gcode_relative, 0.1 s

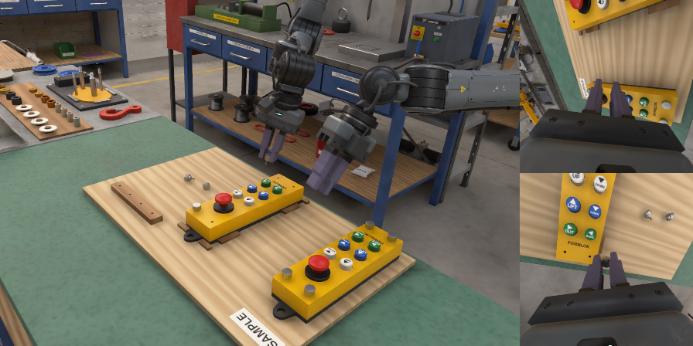R 399 18 113, 23 -7 -97, 59 -78 19, 16. L 430 250 158, 53 1 -85, -84 16 -52, 18. Base. Camera 911 820 565, -46 -75 -47, -87 50 5

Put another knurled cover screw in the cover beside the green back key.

T1 G91 G1 X-5.8 Y7.0 Z-4.6 A1.6 B4.3 C3.9 S0.0
